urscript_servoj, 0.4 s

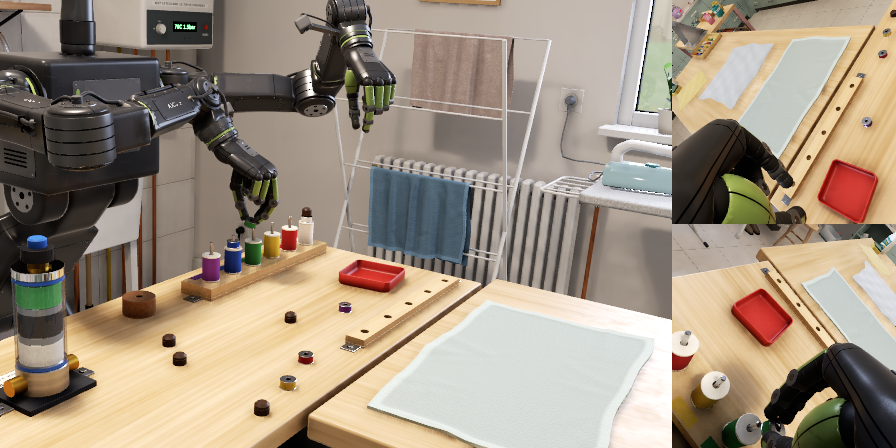R joints 89 15 -85 117 55 -89 80, 405 61 118, 0 0 -100, 94 35 0, 10, tips 16 29 124, 24 52 124, 7 56 126, -10 43 56, -22 42 51. L joints 89 48 -52 96 81 -92 16, 520 222 282, 0 0 -100, -88 47 0, 8, tips 15 -30 125, 16 -64 126, 6 -43 74, -10 -40 66, -21 -39 59. Torso joints 394. Base. Camera 1220 -1014 476, -50 83 -26, 85 53 6
servoj([1.5529, 0.2574, -1.4785, 2.0432, 0.9521, -1.5519, 1.4017]) # right
rq_move(230) # right
set_thumb([0.016, 0.029, 0.124]) # right
set_index([0.024, 0.052, 0.124]) # right
set_middle([0.007, 0.056, 0.126]) # right
set_ring([-0.010, 0.043, 0.056]) # right
set_little([-0.022, 0.042, 0.051]) # right
servoj([1.5555, 0.8373, -0.9072, 1.6704, 1.4196, -1.6042, 0.2822]) # left
rq_move(233) # left
set_thumb([0.015, -0.030, 0.125]) # left
set_index([0.016, -0.064, 0.126]) # left
set_middle([0.006, -0.043, 0.074]) # left
set_ring([-0.010, -0.040, 0.066]) # left
set_little([-0.021, -0.039, 0.059]) # left
set_torso([0.394])
set_base([0.000, 0.000, 0.0000])

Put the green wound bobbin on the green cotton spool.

servoj([1.5462, 0.2446, -1.4845, 2.0475, 0.9434, -1.5577, 1.4170]) # right
rq_move(255) # right
set_thumb([0.015, 0.035, 0.122]) # right
set_index([0.024, 0.052, 0.125]) # right
set_middle([0.006, 0.049, 0.122]) # right
set_little([-0.021, 0.041, 0.051]) # right
rq_move(232) # left
set_index([0.015, -0.064, 0.126]) # left
set_base([0.000, 0.000, 0.0002])
